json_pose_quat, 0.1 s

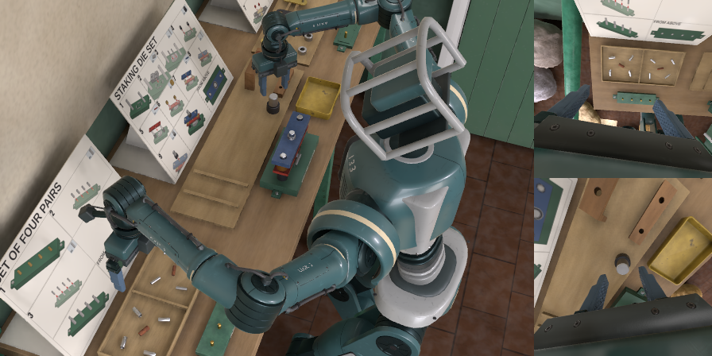R 483 -304 97, -1 -1 -100, -59 -81 1, 54. L 411 436 282, 0 0 -100, 0 -100 0, 110. Base. Camera -191 1102 1608, 28 -57 -77, -89 -46 2
{"right": {"position": [0.483, -0.304, 0.097], "rotation": [0.004, 0.951, -0.309, -0.004], "gripper": 0.054}, "left": {"position": [0.411, 0.436, 0.282], "rotation": [0.000, -1.000, 0.000, 0.000], "gripper": 0.110}, "base": [0.000, 0.000, 0.000]}

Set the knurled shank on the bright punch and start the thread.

{"right": {"position": [0.484, -0.304, 0.084], "rotation": [0.004, 0.952, -0.305, -0.004]}}
